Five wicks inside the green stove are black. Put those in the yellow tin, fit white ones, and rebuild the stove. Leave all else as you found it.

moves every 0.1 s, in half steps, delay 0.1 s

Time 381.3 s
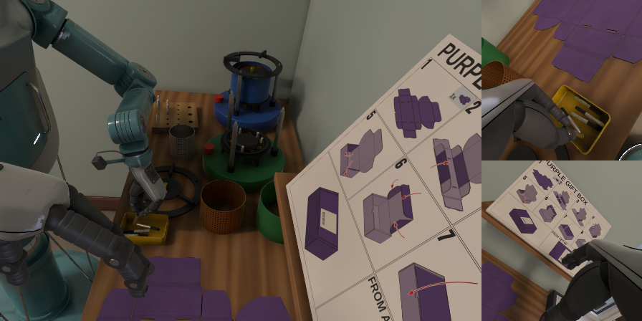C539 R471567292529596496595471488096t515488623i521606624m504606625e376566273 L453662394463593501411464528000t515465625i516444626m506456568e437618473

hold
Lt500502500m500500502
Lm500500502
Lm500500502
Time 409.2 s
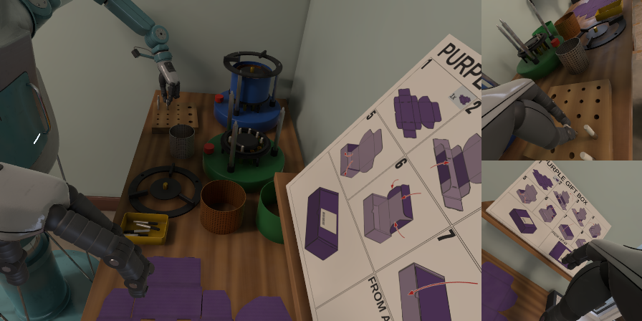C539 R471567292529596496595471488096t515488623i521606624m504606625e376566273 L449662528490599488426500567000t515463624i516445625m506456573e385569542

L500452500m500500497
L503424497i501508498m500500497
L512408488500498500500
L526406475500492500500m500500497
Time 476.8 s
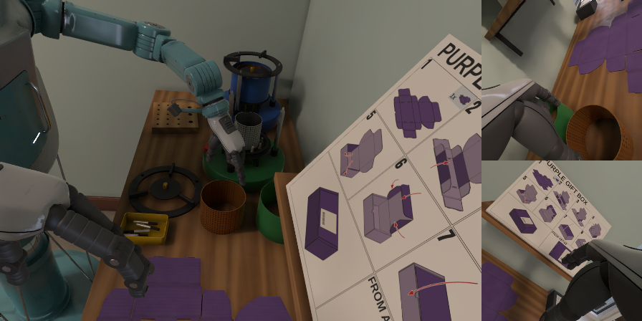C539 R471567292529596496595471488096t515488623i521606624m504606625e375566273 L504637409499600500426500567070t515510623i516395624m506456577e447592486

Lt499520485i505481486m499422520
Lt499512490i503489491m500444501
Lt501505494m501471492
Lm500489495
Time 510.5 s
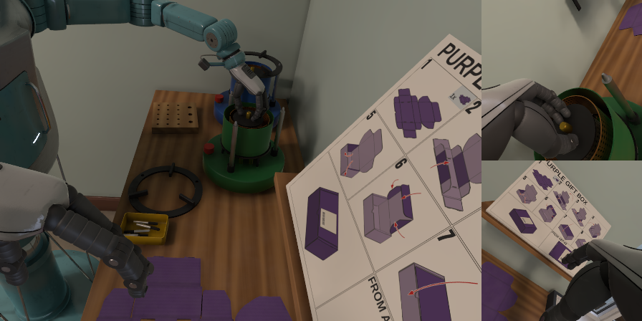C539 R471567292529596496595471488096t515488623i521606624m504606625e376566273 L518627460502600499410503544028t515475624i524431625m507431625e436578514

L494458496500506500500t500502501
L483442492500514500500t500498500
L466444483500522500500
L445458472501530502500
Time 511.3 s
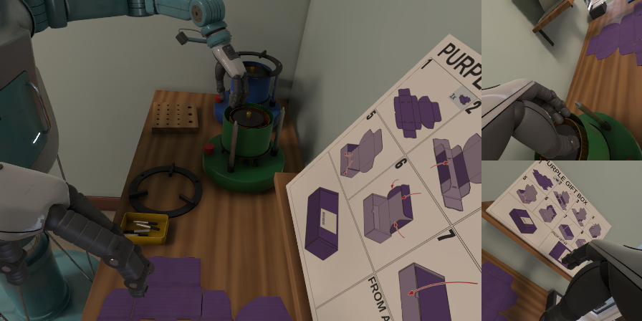C539 R471567292529596497595471488096t515488623i521606624m504606625e376566273 L503613452502600499426502567030t515476625i524431625m507431625e432574518

L456540476499536503500e494512505
L462552480501536502500
L466556483500538500500
L468560484500538500500
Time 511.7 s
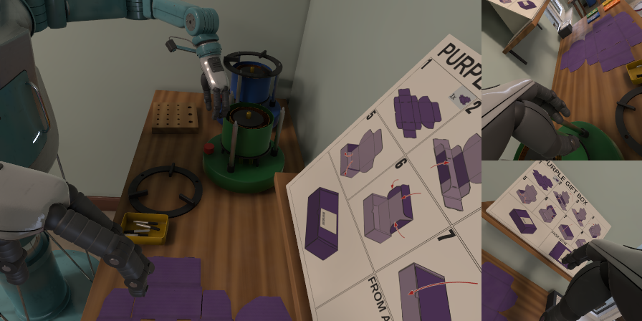C539 R471567292529596497595471488096t515488623i521606624m504606625e375565273 L492621447500600499450501586030t515476625i524431625m507431625e431576519

L470558483501536502500
L468560484501536502500
L466562483500536500500
L463564482502536499500
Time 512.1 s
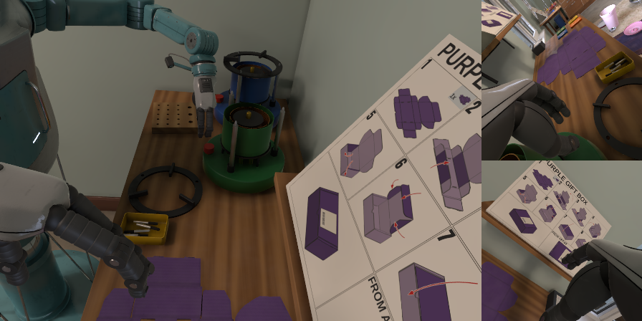C539 R471567292529596496595471488096t515488623i521606624m504606625e375565273 L485634443500600499475501597030t515476625i524431625m507431625e431582518

L462568480502536499500
L461572478501536502500e508528483
L465564481501530502500
L474546486500520500500
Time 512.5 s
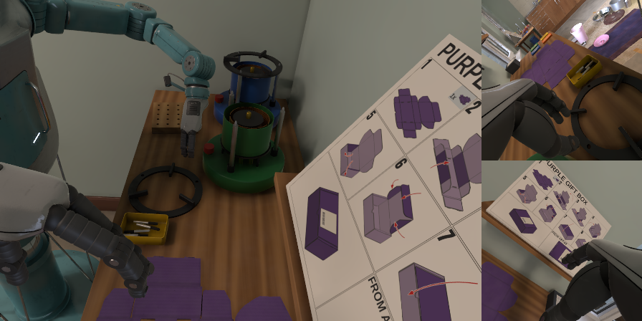C539 R471567292529596496595471488096t515488623i521606624m504606625e375566273 L477648439500600500500500600030t515476625i524431625m507431625e432589515

L483528492500510500500
L494512496500504500500
hold
hold
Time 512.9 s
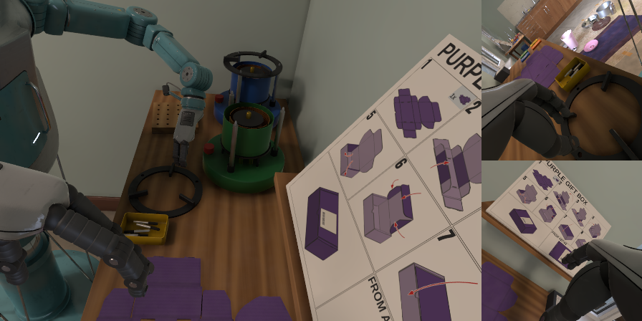C539 R471567292529596496595471488096t515488623i521606624m504606625e376566273 L474653437500600500508500600030t515476625i524431625m507431625e433592513

hold
Lt500501500i499498501
Lt500508501i498489502m499508494
Lt500520502i496479502m498522477
Lt500529500i496470499m499523462
Lt501524498i495476497m498514463
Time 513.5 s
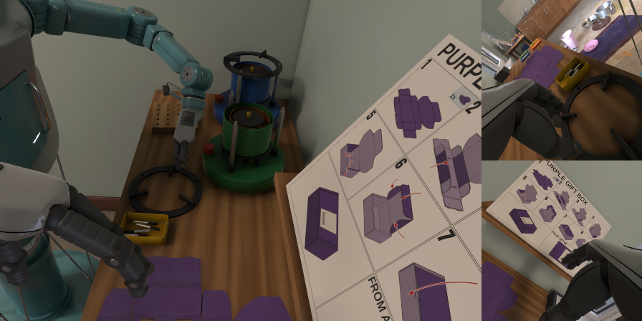C539 R471567292529596496595471488096t515488623i521606624m504606625e376566273 L475653437500600500507500600043t515490627i522415628m507447610e433592513

Lt501517496m500504476
Li496494498m501501487
Li497498499m501501493
hold
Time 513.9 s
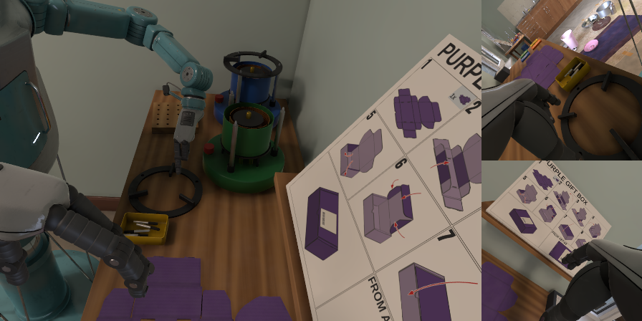C539 R471567292529596496595471488096t515488623i521606624m504606625e376566273 L475653438500600500507500600070t516511623i517396624m505456577e433592513

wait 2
Li500499500
hold
L498500501t500489502i500504502
L494498505t500483502i500510502
L487502515i500511501
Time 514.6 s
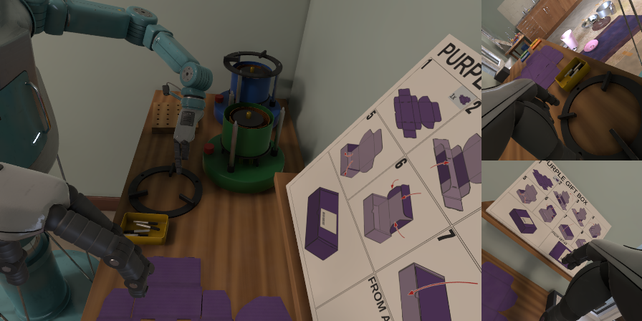C539 R471567292529596496595471488096t515488623i521606624m504606625e375566273 L474653438500600500507500600065t516507624i515397625m506456575e433592513

L475510527t500494500i500510500
L464522536t499497500
L459536541t500494500i500499500m500500499
L464550536t501479499i501515501m500500497
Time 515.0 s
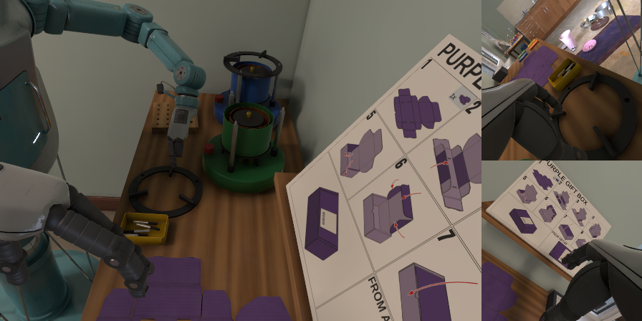C539 R471567292529596497595471488096t515488623i521606624m504606625e375566273 L468656444500600500507500600047t515496624i515410626m506456575e428592518

L477562522500500500500t500501500i500503500m501500500
L489562510t500488499i500515499m500500499
L496550502t499511500i499494499m500500501
L500536500e503508492
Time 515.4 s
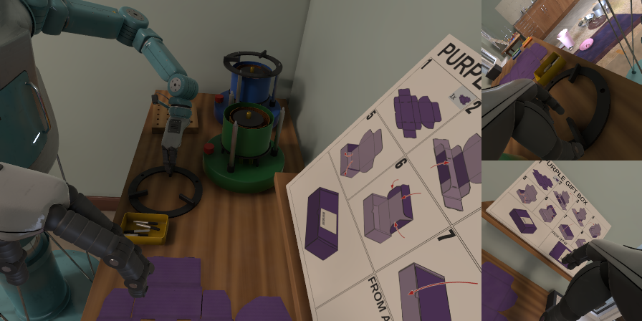C539 R471567292529596497595471488096t515488623i521606624m504606625e375566273 L464668448500600500507500600031t515485624i515420626m506456573e424596521

L501526502t500510500m500500501
L500516500
L500510500
hold
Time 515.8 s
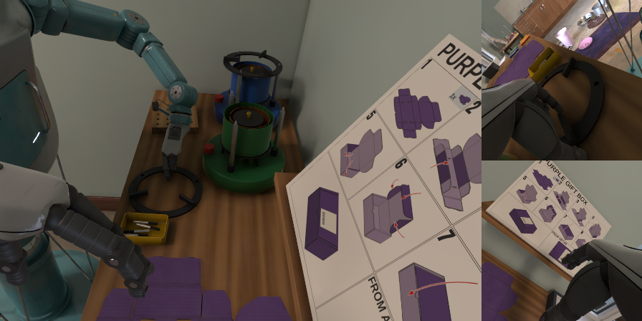C539 R471567292529596496595471488096t515488623i521606624m504606625e375565273 L464673448500600500507500600045t515494625i515412626m506456574e424598519

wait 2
Lt500496500i501503500
Lt500495500
Li500504500
Lt500496500i500504500
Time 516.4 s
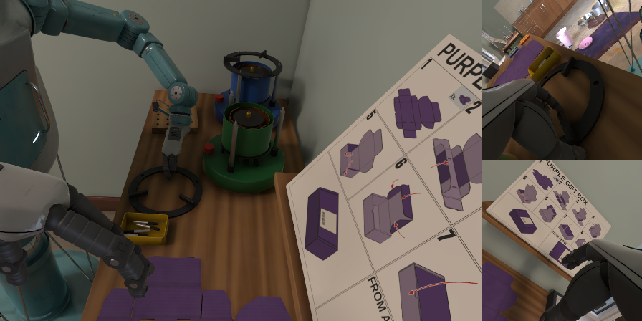C539 R471567292529596496595471488096t515488623i521606624m504606625e375565273 L464674448500600500507500600041t515491624i516414626m506456574e424598519

Lt500496500i500504500
Li500504500
Lt500497500i500504500
Lt500497500i500505500
Lt500497500i500499500
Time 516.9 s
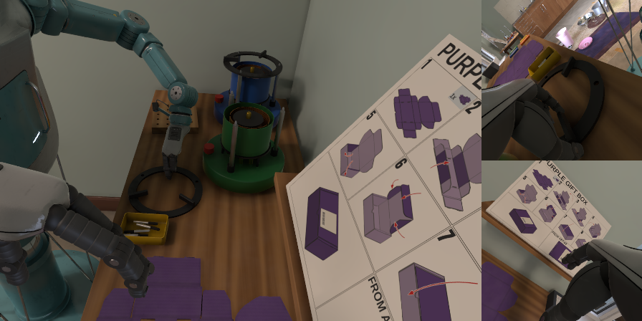C539 R471567292529596496595471488096t515488623i521606624m504606625e375565273 L464673448500600500507500600034t515487624i515419626m506456574e424598519

L500500500t500496500i500499500
Lt500501500i500501500
Lt501485497i501518497m500500499
Lt503465490i504538489m500500497
Lt505449478i507551477
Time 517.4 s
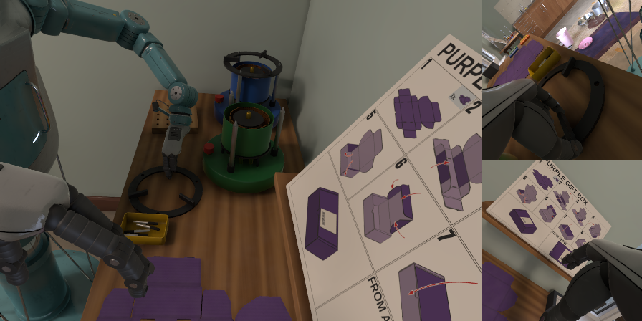C539 R471567292529596496595471488096t515488623i521606624m504606625e375565273 L464674448500600500507500600029t515483624i515422625m506456574e424598519

L500496500m500500497
L500488500t506448476i508551475m500500497
L500476500i508552475m500500497
L502462499t505451477i508554475m500500497
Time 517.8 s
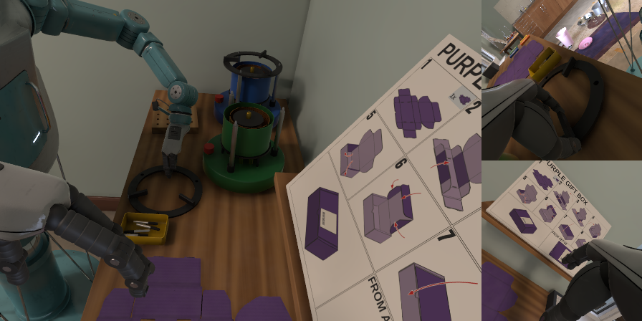C539 R471567292529596496595471488096t515488623i521606624m504606625e375565273 L464672448500600500507500600026t516480624i515420625m506456569e424597520

L502446499
L499426498t505454479i509557474m500500497
L499410498497498499500
L500400500497494499500m500500497
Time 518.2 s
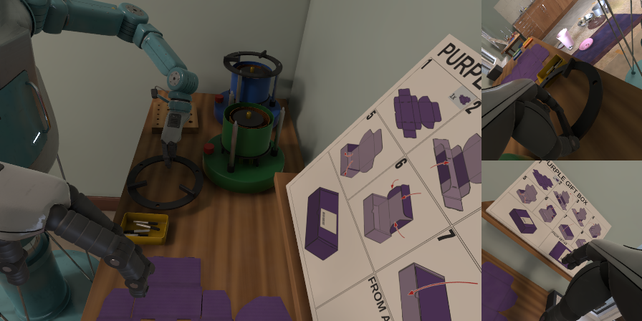C539 R471567292529596496595471488096t515488623i521606624m504606625e375565273 L464660448500600501507499600025t515478623i515418625m506456566e424593522

L500400500498486501500
L503410501496474502500e486460522
L505422502496466500500m500499499e481464522
L507430501496462500500e481470520
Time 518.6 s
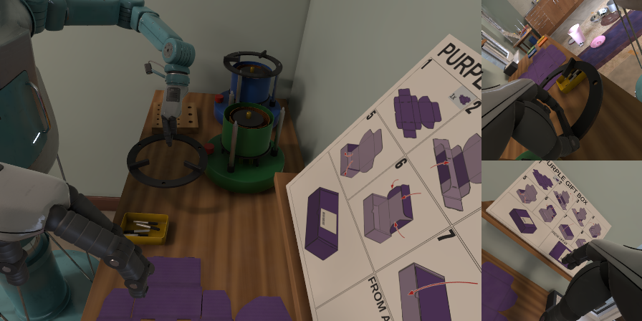C539 R471567292529596496595471488096t515488623i521606624m504606625e375566273 L465641448500600501493499600025t515478623i515418625m506456564e422585526

L507436501496462500500e482474517
L510440502496462500500
L511444504496462500500
L512446503495462498500
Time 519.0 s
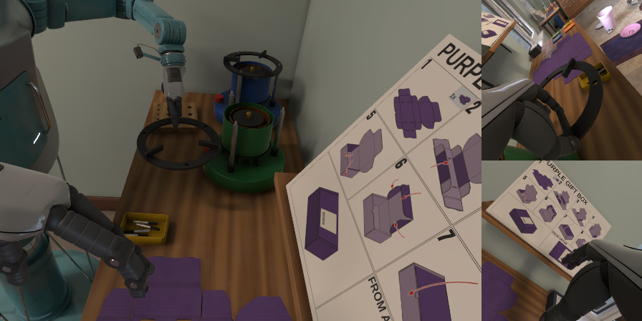C539 R471567292529596496595471488096t515488623i521606624m504606625e376566273 L467628449500600500466500594026t515478623i515418625m506455563e418579530

L511448504495462498500
L512446503495462498500
L510448502497462499500
L510450502497462499500
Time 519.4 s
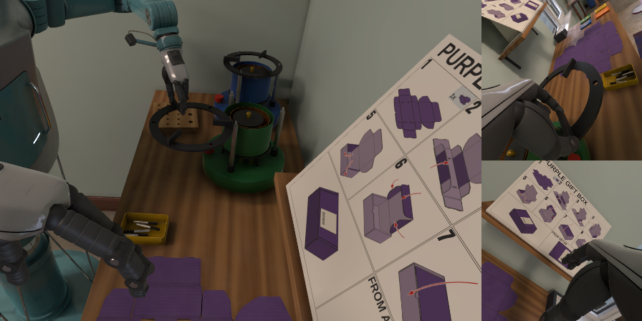C539 R471567292529596496595471488096t515488623i521606624m504606625e376566273 L469618450501600498444502583026t515478623i515418625m506455563e416576531

L512450503497462497500
L512450503497462497500
L515456504497464497500
L520468506498470496500
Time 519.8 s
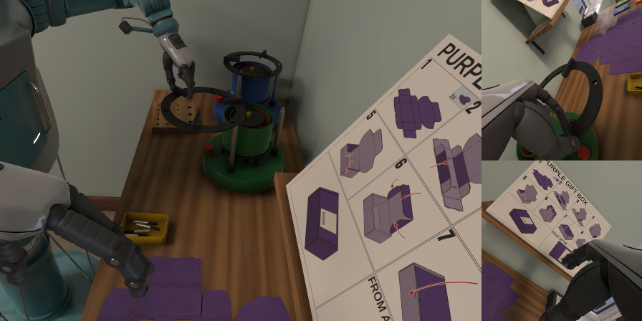C539 R471567292529596496595471488096t515488623i521606624m504606625e376566273 L471608450502600498424503564026t515478623i515418625m506455563e418573530

L526482508498472496500
L535496510498470496500
L543506513498466496500
L547510516498464496500e516500488
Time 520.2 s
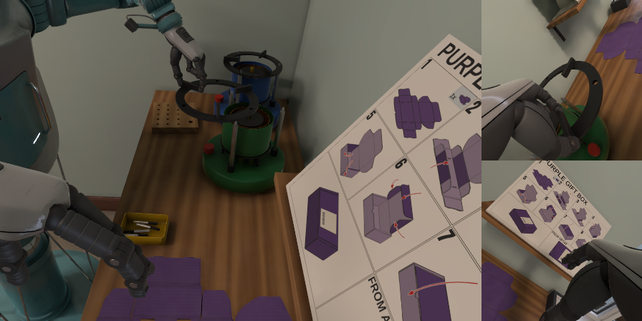C539 R471567292529596496595471488096t515488623i521606624m504606625e376566273 L478605452504600498410504543026t515478623i515418625m506455563e421572528

L550510517498462496500e519498484
L553510515498462496500
L553510515500464496500
L551510516500468496500t504455479
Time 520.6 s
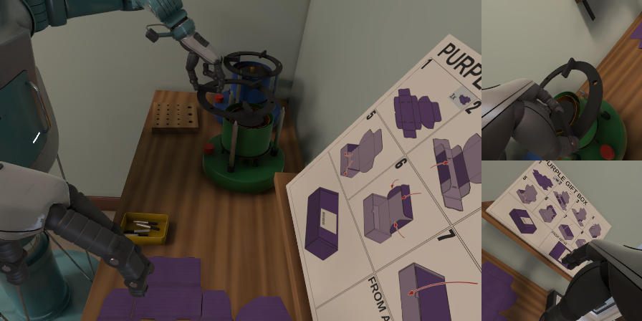C539 R471567292529596496595471488096t515488623i521606624m504606625e375565273 L489607456505600498402505517026t515478623i515418625m506455563e426572524

L542512514500474496500
L528518509500478496500
L518522505500482496500
L507522501500488496500
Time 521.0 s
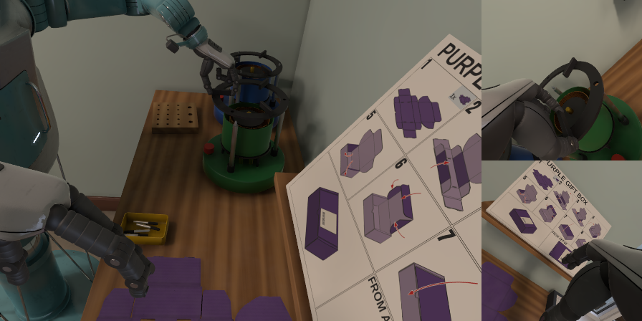C539 R471567292529596496595471488096t515488623i521606624m504606625e375565273 L497611458506600500400506498026t514478623i515418625m506455563e430574520

L501516502500492496500
hold
hold
hold
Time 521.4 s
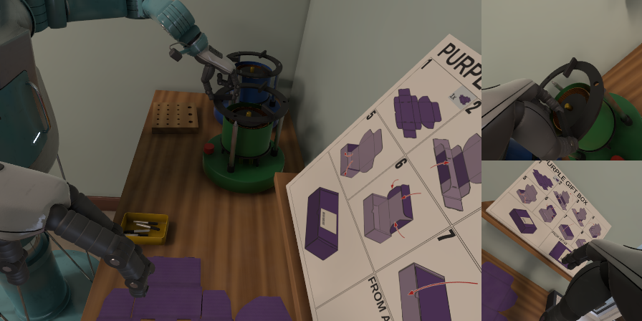C539 R471567292529596496595471488096t515488623i521606624m504606625e375565273 L498614458507600500401507493026t513478623i515418625m506455563e431576519

L499500498500498496500
L500502496
L500506496500498496500
L499508498500498496500
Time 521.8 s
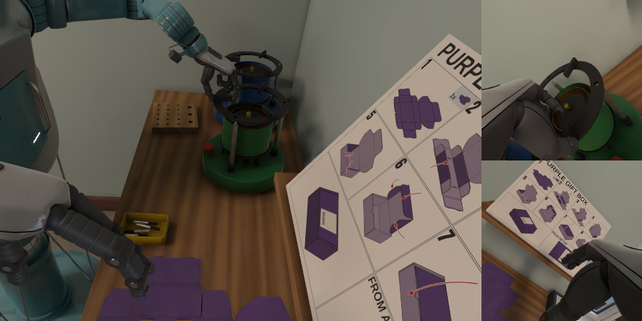C539 R471567292529596496595471488096t515488623i521606624m504606625e375565273 L498615458508600500401508492026t513478623i515418625m506455563e431576519

L499512498
L500512500
L500510500500500500500
L500508500499500503500
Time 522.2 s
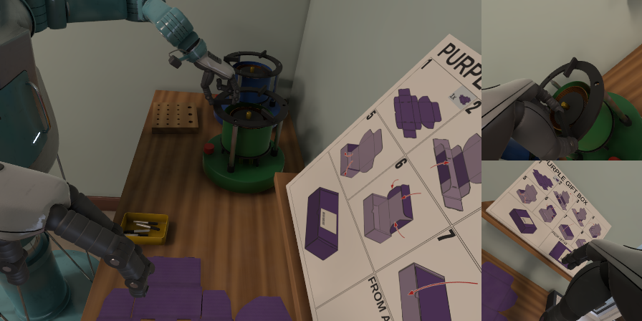C539 R471567292529596496595471488096t515488623i521606624m504606625e375565273 L498618458509600500401509491026t513478623i515418625m506455563e431577519

L502508499500500504500t508455480
L502506499499500503500
L500502500
hold
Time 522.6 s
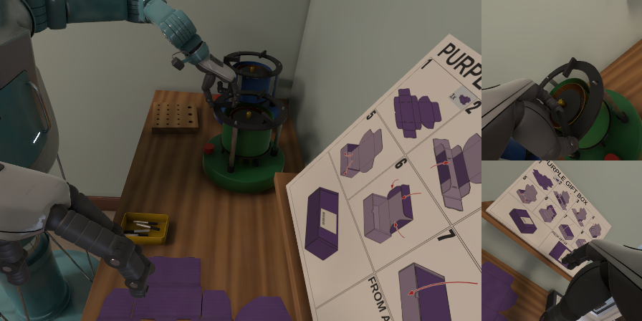C539 R471567292529596496595471488096t515488623i521606624m504606625e375565273 L498620458505600499401505491026t514478623i515418625m506455563e432578518

hold
L500502500501500502500t505464487i506546485
Lt501487497i501517498
Lt500501500i500499500
Li500498500
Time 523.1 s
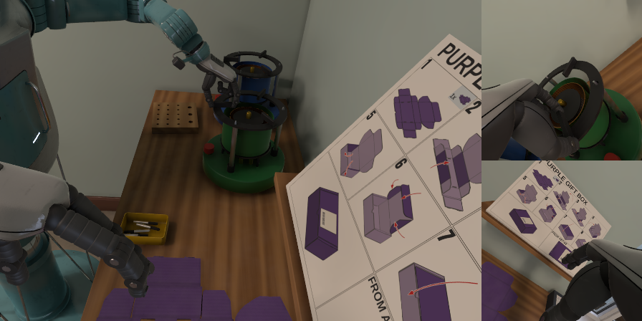C539 R471567292529596496595471488096t515488623i521606624m504606625e375565273 L498620458504600499400504491027t514479623i515418625m506455563e432578518

Lt500501500i500498500
Lt500501500i500498500
Lt500506500i500495500m500500502
Lt501516500i501489500m500501505
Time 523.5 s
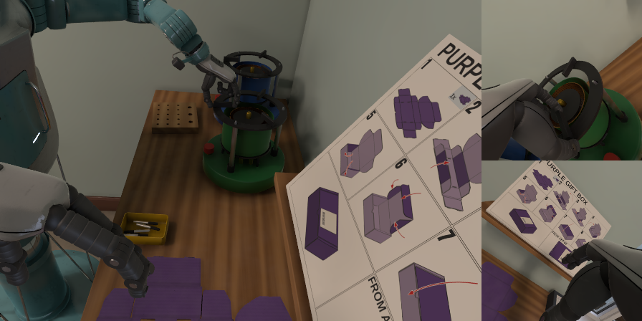C539 R471567292529596496595471488096t515488623i521606624m504606625e375565273 L498620458504600499401504491031t514481623i514415625m506455563e432578518

Lt501519500i500486500m500502507
Lt501520501i501485499m500501507
Lt501515500m500500506
hold
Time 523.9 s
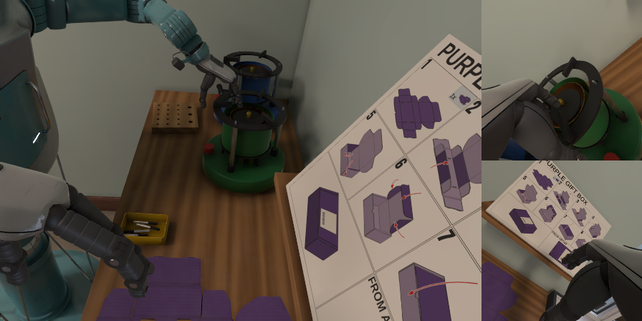C539 R471567292529596496595471488096t515488623i521606624m504606625e375565273 L498620458504600499401504491061t515503624i515397624m506457571e432578518

hold
Lt500501500i500502501
Li500503501
hold
hold
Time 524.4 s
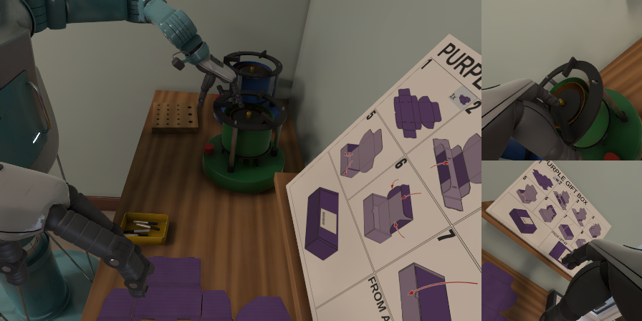C539 R471567292529596496595471488096t515488623i521606624m504606625e375565273 L498620458504600499401504491067t515509624i516396624m506457574e432578518

hold
L500496500
L500486500
L498470501e501482502
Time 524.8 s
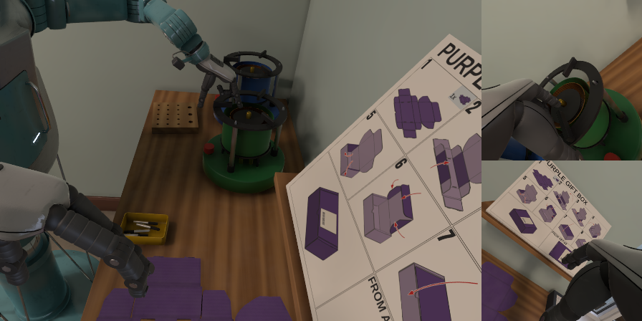C539 R471567292529596496595471488096t515488623i521606624m504606625e375565273 L498619458504600499401504491066t515509624i516399625m506457574e432578518

L494446501e501472502
L486426502e499468503
L465422505e487468515
L441432510
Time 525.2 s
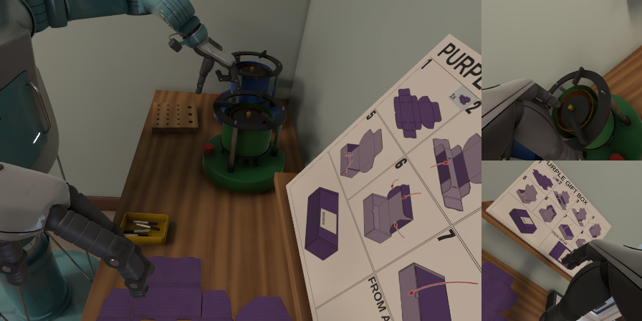C539 R471567292529596496595471488096t515488623i521606624m504606625e376566273 L496609458504600499401504491065t515508624i516399625m506457574e432573519

L423442514500500500500
L416450514
L416458514
L423462514
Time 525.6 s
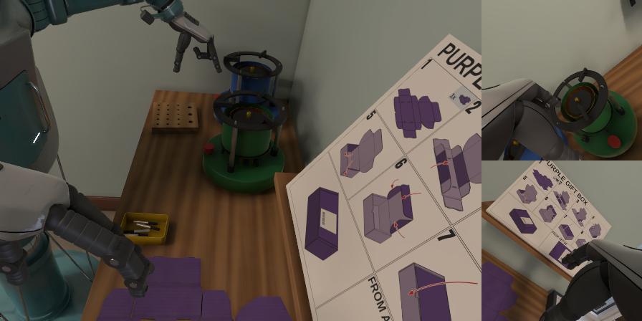C539 R471567292529596497595471488096t515488623i521606624m504606625e375565273 L480595461505600499401505491065t515508624i516399625m506457574e426568524

L441470510
L463482506
L484492503
hold
